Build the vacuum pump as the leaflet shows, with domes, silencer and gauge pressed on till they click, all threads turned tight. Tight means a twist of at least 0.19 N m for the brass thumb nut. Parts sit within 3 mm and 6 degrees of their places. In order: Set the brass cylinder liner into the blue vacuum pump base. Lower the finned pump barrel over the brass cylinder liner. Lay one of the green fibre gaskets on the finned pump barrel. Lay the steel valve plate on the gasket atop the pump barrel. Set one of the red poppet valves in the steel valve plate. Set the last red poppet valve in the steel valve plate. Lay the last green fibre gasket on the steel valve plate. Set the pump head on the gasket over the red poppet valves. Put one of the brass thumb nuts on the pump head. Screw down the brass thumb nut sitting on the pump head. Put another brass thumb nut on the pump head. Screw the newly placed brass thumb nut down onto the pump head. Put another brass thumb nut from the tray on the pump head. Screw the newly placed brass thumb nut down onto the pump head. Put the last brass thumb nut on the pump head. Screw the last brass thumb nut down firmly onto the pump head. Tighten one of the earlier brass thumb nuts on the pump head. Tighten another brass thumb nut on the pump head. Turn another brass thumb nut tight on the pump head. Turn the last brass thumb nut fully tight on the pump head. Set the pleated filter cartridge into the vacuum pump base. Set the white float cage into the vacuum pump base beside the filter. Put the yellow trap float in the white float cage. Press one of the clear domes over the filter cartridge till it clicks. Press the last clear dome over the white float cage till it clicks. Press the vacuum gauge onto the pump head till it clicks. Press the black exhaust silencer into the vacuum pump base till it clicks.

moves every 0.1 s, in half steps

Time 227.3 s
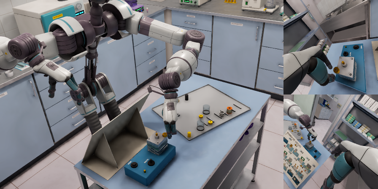C532 R407651497500600500593500463119t521486652i530630654m506630655e283633548 L510729524499600500496500600009t520463653i524421655m509446593e559668654

L480502529t500499500
L464498506
L450500495t501501500
L446500492
L463500481i502510499
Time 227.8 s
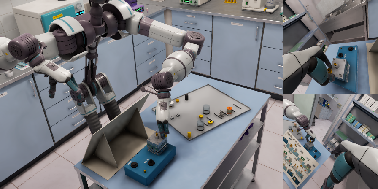C532 R407651496500600500593500463119t521486652i530630654m506630655e283632547 L501729525500600500496500600009t521462653i523419655m509446593e558670654

L490498471i501507499
L517498479i500501500
L537502492
L548502495e511488513
L552502498t493499500
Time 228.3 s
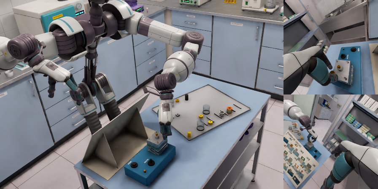C532 R406651497501600500593500463119t521486652i530630654m506630655e283633548 L506728522499600500496500600015t530469654i524422655m509446593e557669651

L543504519t492495499
L521504540t492491498i500499500
L504502534t498497499
Lt499500500
L496498502t501501500
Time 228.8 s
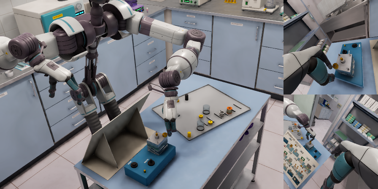C532 R407650497500600500593500463119t521486652i530630654m506630655e283633547 L511728528500600500496500600008t520462653i524421655m509446593e560669658

hold
hold
hold
L502500500
L502500500
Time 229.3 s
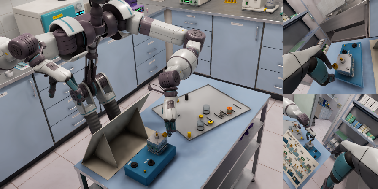C532 R407651497500600500593500463119t521486652i530630654m506630655e283633547 L511729528500600500496500600009t521463653i524421655m509446593e560669658

hold
hold
hold
hold
L502476502t501505501i499495500
L505456508
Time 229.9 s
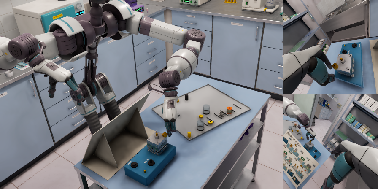C532 R407651497500600500593500463119t521486652i530630654m506630655e283633547 L511727528500600500496500600010t521463653i524420655m509446593e560668658

L524462534500496500500e518474535
L544488563500492500500t500502500e523484568
L559512580500492500500i500499500e524498588
L560530584502492500500e520508596
L560538584502492502500e514512595
